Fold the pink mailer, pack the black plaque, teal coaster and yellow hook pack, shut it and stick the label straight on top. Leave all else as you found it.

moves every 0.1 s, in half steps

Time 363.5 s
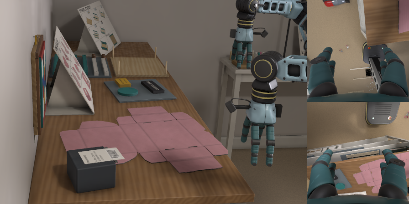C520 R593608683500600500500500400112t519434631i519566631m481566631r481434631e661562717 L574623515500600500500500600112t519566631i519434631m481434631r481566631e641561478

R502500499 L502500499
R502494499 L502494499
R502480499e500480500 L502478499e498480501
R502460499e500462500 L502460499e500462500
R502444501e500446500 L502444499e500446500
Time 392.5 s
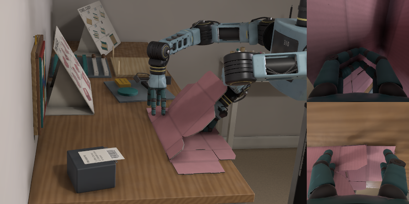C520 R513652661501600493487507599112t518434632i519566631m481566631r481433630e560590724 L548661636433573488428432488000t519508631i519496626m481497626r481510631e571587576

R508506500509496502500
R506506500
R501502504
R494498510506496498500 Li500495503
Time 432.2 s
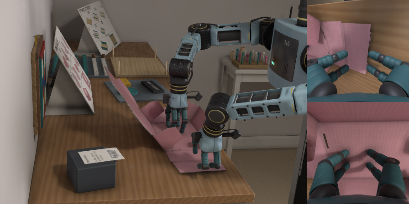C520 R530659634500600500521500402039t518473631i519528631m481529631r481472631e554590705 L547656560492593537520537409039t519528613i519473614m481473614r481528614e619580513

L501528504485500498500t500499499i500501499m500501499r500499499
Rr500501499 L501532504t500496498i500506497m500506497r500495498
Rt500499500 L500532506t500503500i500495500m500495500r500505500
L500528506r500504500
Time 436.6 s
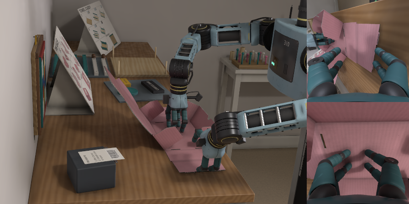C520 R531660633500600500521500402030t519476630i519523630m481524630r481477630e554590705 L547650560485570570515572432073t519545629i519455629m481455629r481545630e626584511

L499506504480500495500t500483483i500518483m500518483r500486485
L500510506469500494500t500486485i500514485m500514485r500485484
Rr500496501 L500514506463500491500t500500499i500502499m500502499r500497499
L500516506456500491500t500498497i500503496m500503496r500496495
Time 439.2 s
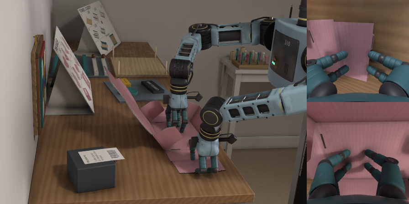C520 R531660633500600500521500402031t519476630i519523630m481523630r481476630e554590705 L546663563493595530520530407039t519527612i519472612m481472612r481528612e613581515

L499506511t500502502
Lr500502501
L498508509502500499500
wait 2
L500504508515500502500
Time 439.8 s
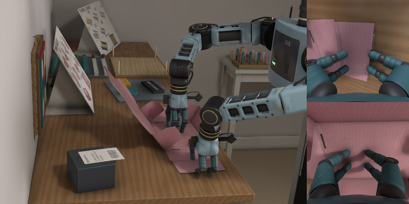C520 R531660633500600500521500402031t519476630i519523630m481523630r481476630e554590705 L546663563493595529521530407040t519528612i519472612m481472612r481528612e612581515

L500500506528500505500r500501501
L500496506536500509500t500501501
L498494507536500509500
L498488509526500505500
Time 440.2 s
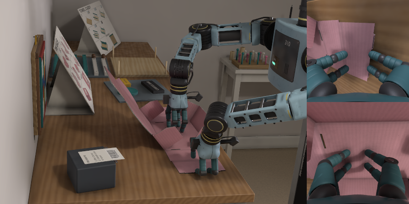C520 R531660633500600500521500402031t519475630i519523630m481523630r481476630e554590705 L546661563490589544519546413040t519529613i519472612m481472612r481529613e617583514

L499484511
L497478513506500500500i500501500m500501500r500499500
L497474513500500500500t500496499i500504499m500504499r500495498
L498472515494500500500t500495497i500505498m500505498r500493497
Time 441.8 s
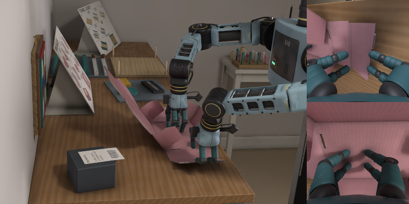C520 R531660633500600501521501402031t519475630i519522630m481523630r481475630e554590705 L546653565492593537520538410038t519529613i519474611m481474611r481528613e616580514

L492470541474500495500t500497499e452472521
L490472548467500492500e439466529
L488478555463500491500e427462538
L488486557461500492500t500498500
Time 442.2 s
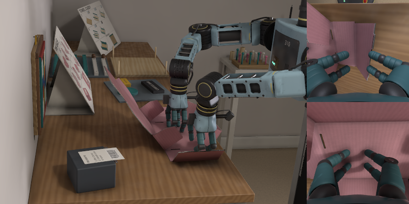C520 R531660633500600501521501402031t519475630i519522630m481523630r481475630e554590705 L545649571496598519522520404036t519528612i519475611m481475611r481528612e608575517

L488492555463500493500t500498499i500499500m500499500
L489498551467500494500
L490502542476500496500t500499500m500498500r500499500
L494504524489500497500i500499501
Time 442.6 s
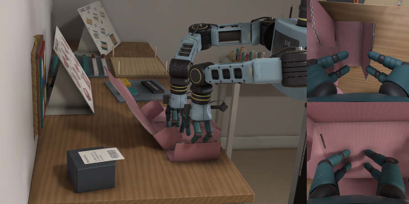C520 R531660634500600500521500402031t519475630i519523630m481523630r481476630e554590704 L543647578499600502522502402036t519527611i519474611m481474611r481526611e597571525

L502506491513500503500r500501501
L510508458535500507500t500501501i500499501m500499501
L514510434548500510500t500505507i500495506m500495507r500505507
L516512429551500511500t500513516i500486515m500487516r500514516
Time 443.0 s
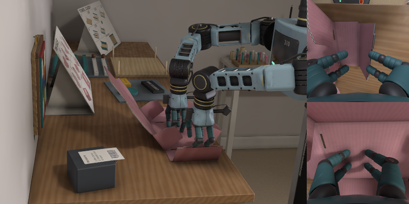C520 R531660634500600500521500402031t519475630i519523630m481523630r481476630e554590705 L544648572497598518521518404042t519530614i519472614m481471614r481528614e603573520

L514512436548500510500t500518518i500484517m500485517r500516517
L513510447544500511500t500513514i500484514m500484514r500517514
L510508458544498511500t500507506i500490507
L506506469547498512500t500503502
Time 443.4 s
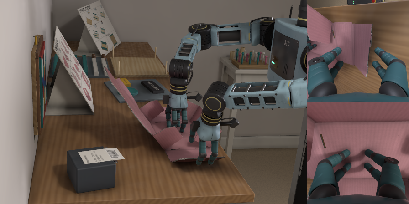C520 R531660634500600500521500402031t519475630i519523630m481523630r481476630e554590705 L546649564491591542519543412075t519546631i519454630m481454631r481546630e618579513

L505506478551498511500
L502506483551500511500
L503506487546500511500
L501504489540500510500
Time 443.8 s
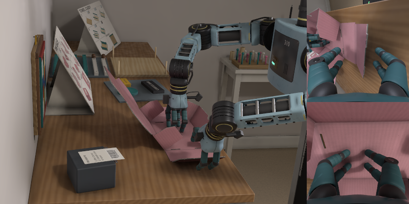C520 R531660634500600500521500402031t519475630i519523630m481523630r481476630e554590705 L547650562486576564516565426077t519547631i519453631m481453631r481547631e624583511

hold
hold
hold
hold
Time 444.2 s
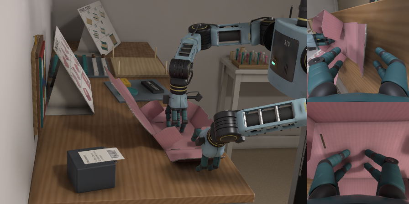C520 R531660634500600500521500402031t519475630i519523630m481523630r481476630e554590705 L547650561485570570515572432077t519547631i519453631m481453631r481547631e626584511

L499500502502500499500
hold
hold
hold
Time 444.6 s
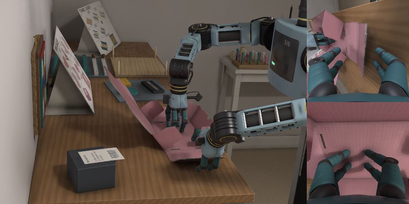C520 R531660634500600500521500402031t519475630i519523630m481523630r481476630e554590705 L547650562485569571515572432077t519547631i519453631m481453631r481547631e625584511

L495504522507500502500
L491508544513500503500
L486508566513500503500
L485506576511498503500
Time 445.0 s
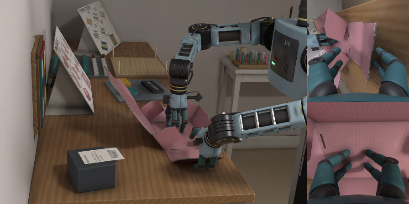C520 R531660634500600500521500402031t519475630i519523630m481523630r481476630e554590705 L545651568484565574514576437077t519547631i519453631m481453631r481547631e623585512

L485502576
L485498570504500501500e471496508
L490488554504500501500
L491478537504500501500
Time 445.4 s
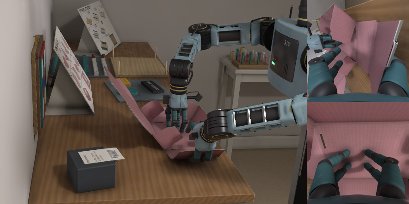C520 R531660634500600500521500402031t519475630i519523630m481523630r481476630e554590705 L543650578483563576514578439078t519548631i519453631m481453631r481548631e619586513

L495466526504500501500r500499500
L495456520507500502500
L495450522511500501500t500497500r500497500
L495448526513500503500r500496501
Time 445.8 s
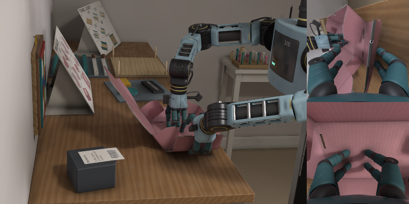C520 R531660633500600500521501402031t519475630i519523630m481523630r481475630e554590705 L543644581483560578513580441079t519549631i519453631m481453631r481549631e619584513

L493450529516500504500t500496501
L494454531518500504500r500496501
L492456533520500505500t500497501
L493462535520500505500r500497500
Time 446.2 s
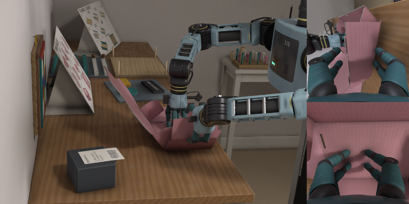C520 R531660633500600500521500402031t519475630i519523630m481523630r481475630e554590705 L541636585481553583512585449077t519547631i519453631m481453631r481547631e619584513

L493468537520500505500
L493474537519500503500t500498500
L492482533518500504500
L494488531518500504500
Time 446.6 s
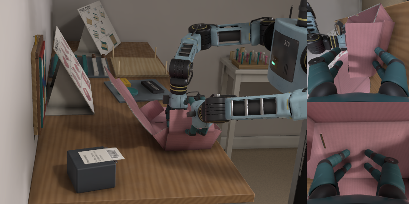C520 R531660633500600500521500402031t519475630i519523630m481523630r481476630e554590705 L540632591481544588510590457076t519546631i519453631m481453631r481546631e618585513

L495494526516500504500
L495498522513500503500t500496497i500505495m500504497r500495495
L496508518507500502500t500489487i500515484m500513486r500486484
L497518511502500499500t500485483i500517483m500514485r500484482
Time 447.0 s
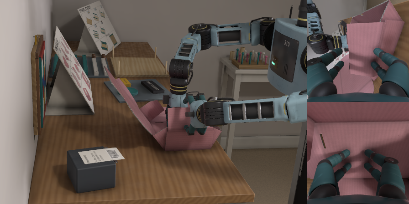C520 R531660633500600500521500402031t519475630i519523630m481523630r481476630e554590705 L540632594480538590508593463061t519539625i519462624m481460626r481537624e617587514

L498530509498500499500t500488492i500509496m500511495r500492496
L498538507493500498500t500497499i500505499m500507498r500495499
L498542509489500497500t500497499i500506498m500508496r500494498
L497540513482500496500t500497497i500508495m500508494r500494496
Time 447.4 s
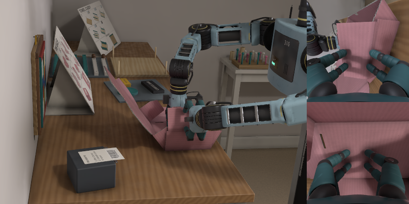C520 R531660633500600500521501402031t519475630i519523630m481523630r481476630e554590705 L539638595481541589509591460043t519530618i519471618m481471619r481526617e615588515

L498536515478500495500t500496497i500507495r500496496
L496532518474500495500t500497497i500505496m500505496r500499498
L497530519469500494500t500500496i500497497m500497496r500509499
L495528520465500493500t500501497m500495497r500513501
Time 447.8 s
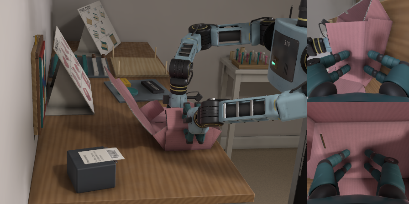C520 R531660633500600500521501402031t519475630i519523630m481523630r481476630e554590705 L539643597482554582512584447036t519527614i519475613m481475614r481523613e611586516

L496520518465500493500i500495499r500512500
L496514516467500492500i500497500r500504500
L497510511476500494500i500498500m500499500
L498506507r500501500
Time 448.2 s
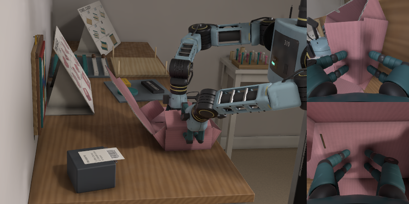C520 R531660634500600500521500402031t519475630i519523630m481523630r481476630e554590704 L539645599484567573515574435041t519529613i519471613m481472612r481528613e606581518

Lr500501500
Lr500500501
hold
hold
R502490506 Lm500499501
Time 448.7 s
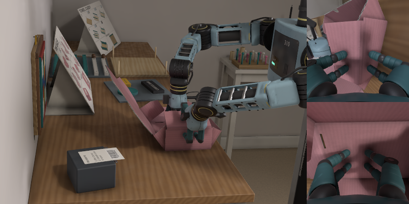C520 R531660634500600500521500402031t519475630i519523630m481523630r481476630e554590705 L539645599484568571515573433041t519529613i519471613m481472613r481529613e605580519

R502464508r500498501
R501438510t500499501i500503501m500503501
R501418512 Lr500500499
R500420523 Li500499500
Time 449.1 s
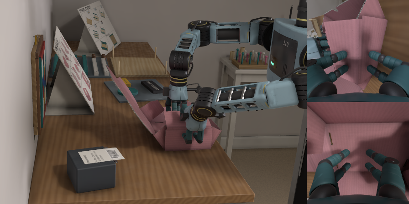C520 R530651635500600500521500402036t519474631i519526631m481526631r481474631e554587707 L538646599484568571515573433041t519529613i519471613m481471613r481528613e606580518

R495430536500498500500 Li500499500
R491446550 Li500500501
R486460564t500504500i500496500m500496500r500504500 Li500500501
R482478571501500498500t500506498i500492498m500492498r500508498 Li500500501
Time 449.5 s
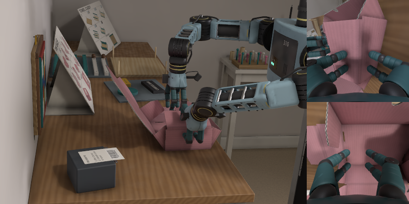C520 R529643642500600500522500402033t519476631i519525631m481525631r481475631e555583713 L538646599484568572515573433041t519529613i519471613m481471613r481528613e606580518

R476492575501500496500t500503500i500496500m500496500r500504500 Li500500499
R472504567502500491500t500507498i500490497m500490497r500510497
R467510556503500489500t500503501i500498501m500498501r500502501 Lm500501499
R459514534504500484500t500506501i500495501m500495501r500505501
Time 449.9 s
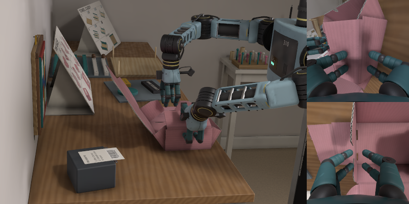C520 R524643653504600501522500402019t519482630i519518630m481518630r481482630e557583720 L538646599484568571515573433041t519529613i519472612m481471613r481528613e606580518

R454518512506500478500t500505499i500492498m500492498r500508498
R445522494507500473500t500503500i500498501m500498501r500502501
R440526485508500469500t500505500i500497501m500497501r500504501
R444524484507500471500t500502501i500499502m500499502
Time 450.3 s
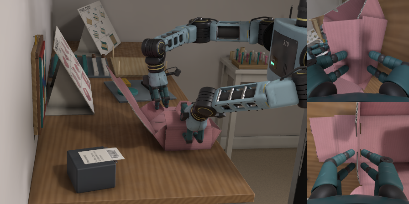C520 R515646652520598505522500402011t519487631i519514631m481514631r481486631e555585710 L538646599484568571515573433041t519529613i519472612m481472613r481528613e605580518

R457520487506500476500t500503501i500497501m500497501r500503501
R475512492t500504500i500495500m500495500r500505500
Rt500505500i500495500m500495500r500506500
Rt500505500i500495500m500495500r500506500
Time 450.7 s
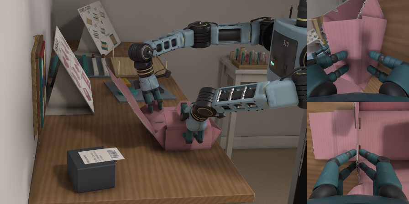C520 R511648651528596507522500402002t519491631i519509631m481510631r481491631e553587698 L538646599484568571515573433041t519529613i519472612m481472613r481528613e606580518

Rt500505500i500495500m500499500r500506500
Rt500503499i500495498m500494498r500505498 Li500499501m500499501
Rt500511494i500484491m500482490r500516491
Rt500517489i500473482m500471482r500525483
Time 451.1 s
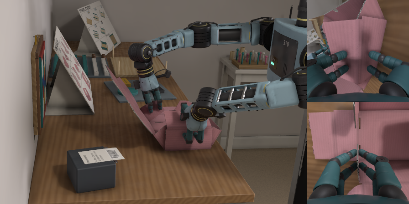C520 R511648651528596507522500402000t519493631i519507631m481509631r481495631e553587697 L538646599484568571515573433041t519529613i519471613m481471613r481528613e606580518

R502500501499500502500t500519488i500471481m500469480r500528481
R509502504497500513500
R516506506493500529500t500518490
R528514511489500551500m500471481
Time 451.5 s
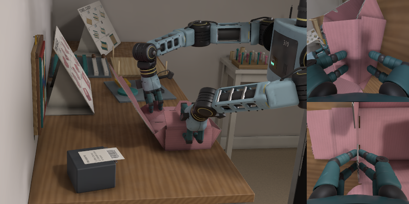C520 R512649651519598505522501402000t519494630i519506630m481508631r481495630e553586702 L538646599484568572515573434042t519529613i519471613m481471613r481528613e606580518

R537518513484500566500e528486629
R540520512484500566500e530484614 Lm500501500
R537518509486500556500e529492587 Le495494503
R523508502491500527500
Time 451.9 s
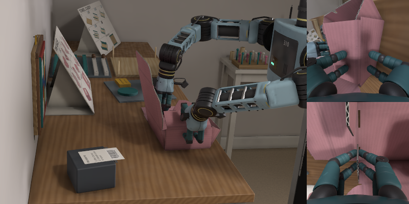C520 R516652653485599498522501402000t519494630i519507630m481508630r481495630e557584720 L538646599484568572515573434042t519529613i519471613m481471613r481528613e606580518

R508498500496500499500
R493492496502500477500
R484486496507500465500
R484488494509500464500
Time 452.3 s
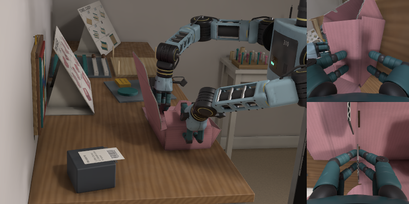C520 R515651652495600499521500402000t519494630i519507630m481507630r481495630e557584719 L538646599484568571515573433042t519529613i519471613m481472613r481528613e605579519

R486488495506500469500t500513493i500478487m500478487r500521487
R493492496503500481500t500505498i500492496m500492496r500508496
R498496499501500489500t500499500i500501500m500501500r500499500
Rt500497500i500503500m500503500r500497500
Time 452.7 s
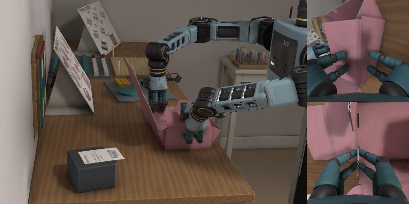C520 R514650652507600501521500402000t519492630i519508631m481509631r481493631e555585713 L538646599484568571515573433042t519529613i519471613m481471613r481528613e605579519

Rt500495500i500505500m500505500r500496500
Rt500487500i500512500m500512500r500487500
Rt500489501m500510500r500487500 Lm500500499
Ri500508500r500490500
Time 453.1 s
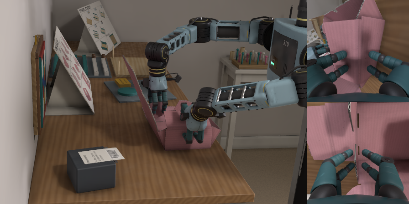C520 R514650651507600502521500402021t519481631i519518631m481518631r481482631e555585712 L538646599484568571515573433042t519529613i519471613m481471613r481528613e605579519

Rm500503500r500496500
hold
Lm500499500
hold
R503498503 Li500501500
R512498505501500502500 Li500501499
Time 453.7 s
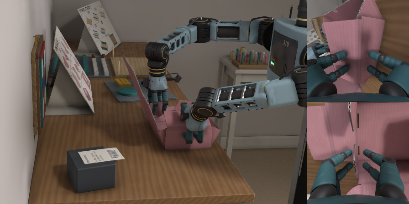C520 R514650652507600502521500402024t519480631i519520631m481520631r481480631e555585712 L538646599485568572515573433042t519529613i519471613m481472612r481528613e605579519

R523500508499500504500
R539500513498500507500
R552502515498500509500 Lm500499501
R556500516498500509500
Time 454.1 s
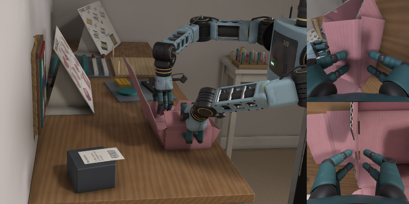C520 R520650653503600501521500402024t519480631i519520631m481520631r481480631e556584717 L538646599485568572515573433041t519529613i519472612m481472612r481528613e605579519

R552500515498500507500
R536500509
R520500507499500502500
hold
